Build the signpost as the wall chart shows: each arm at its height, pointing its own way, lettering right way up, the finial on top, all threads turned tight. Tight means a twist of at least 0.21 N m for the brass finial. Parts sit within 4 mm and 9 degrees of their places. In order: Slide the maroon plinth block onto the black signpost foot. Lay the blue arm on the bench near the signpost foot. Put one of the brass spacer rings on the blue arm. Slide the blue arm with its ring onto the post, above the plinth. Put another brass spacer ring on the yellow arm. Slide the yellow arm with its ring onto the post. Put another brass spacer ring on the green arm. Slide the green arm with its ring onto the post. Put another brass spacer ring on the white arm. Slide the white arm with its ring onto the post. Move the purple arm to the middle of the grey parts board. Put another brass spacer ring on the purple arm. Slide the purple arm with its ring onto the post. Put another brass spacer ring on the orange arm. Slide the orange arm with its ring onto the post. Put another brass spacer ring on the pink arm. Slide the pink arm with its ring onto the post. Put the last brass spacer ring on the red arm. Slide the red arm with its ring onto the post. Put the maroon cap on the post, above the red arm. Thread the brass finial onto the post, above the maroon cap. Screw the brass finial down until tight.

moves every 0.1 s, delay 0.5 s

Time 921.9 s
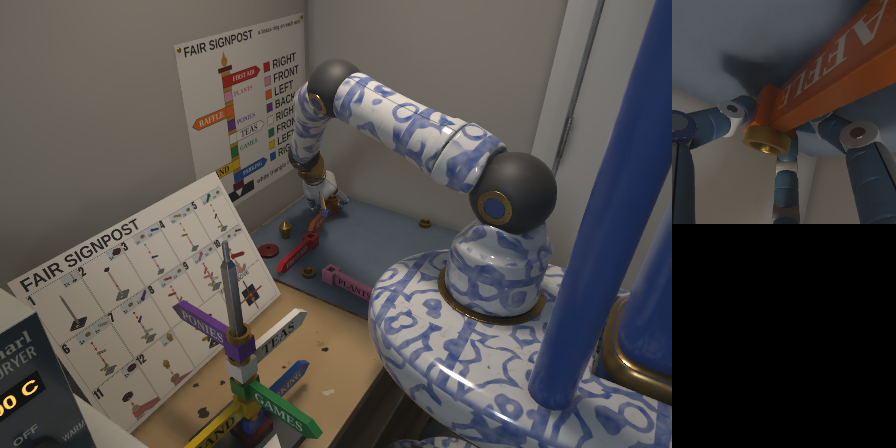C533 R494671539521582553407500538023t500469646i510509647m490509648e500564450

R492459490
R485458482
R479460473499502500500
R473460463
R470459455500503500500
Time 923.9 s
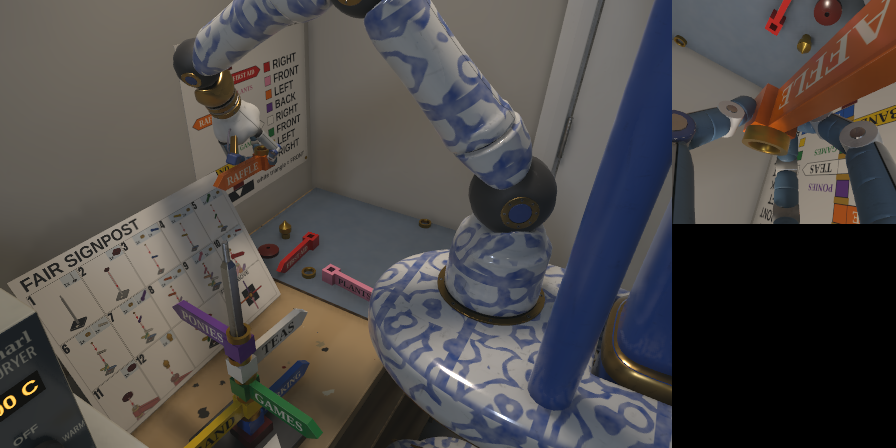C533 R460603467524584548412498547023t500469646i510509648m489509648e508515402

R493477433500503499500
R496478432500504499500
R499480432499504499500
R501482432499503499500
R502484434500503499500
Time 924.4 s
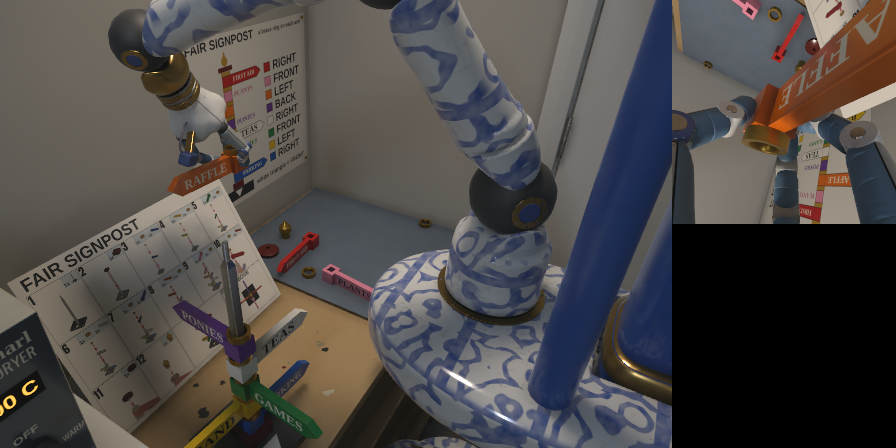C533 R453587431526584547415498552024t500469646i510509648m489509648e514511388

R504487441500503500500
R505489451
R505492465499502499500
R504495477
R502498489
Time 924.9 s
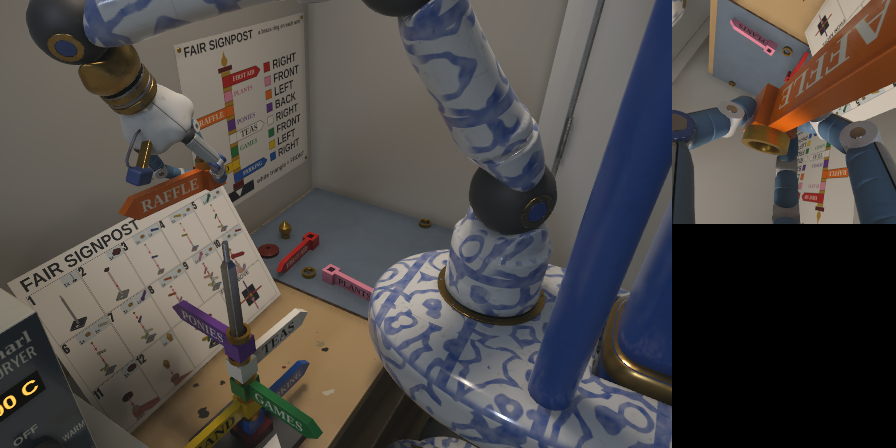C533 R453577399529584546417498556024t500469646i510509648m489509648e515511380

R501500496500501500500
hold
hold
hold
B497504500
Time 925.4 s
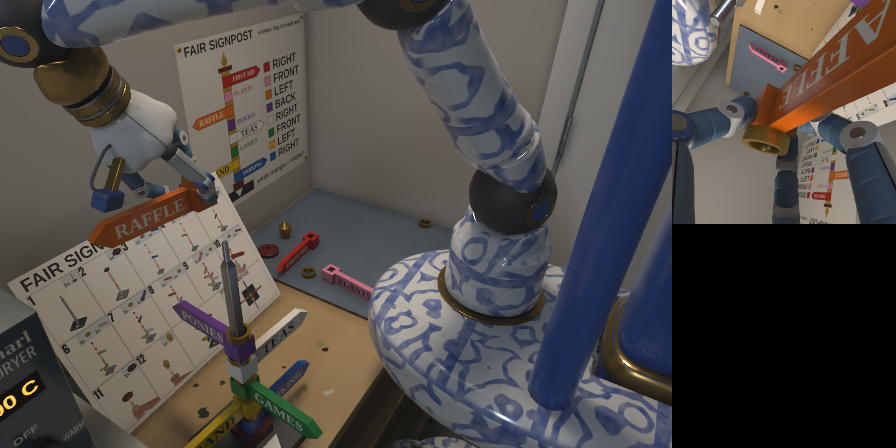C533 R456573379530584545419498558024t500469646i510509648m489509648e515513373

B491511500
B486518500
B483521500
B484521500
R500499501 B488516500
